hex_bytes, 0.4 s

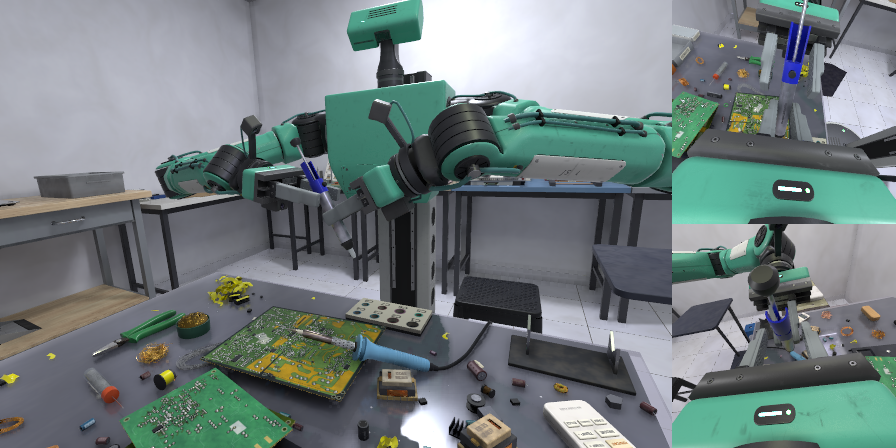R -25 68 529, 84 21 -50, -51 1 -86, 50. L -3 97 516, -76 47 45, 51 -1 86, 19. Base. Camera 333, -1 21 98, 100 5 0

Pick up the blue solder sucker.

8027FA807800800800FFF800800800800800800FFF800800800
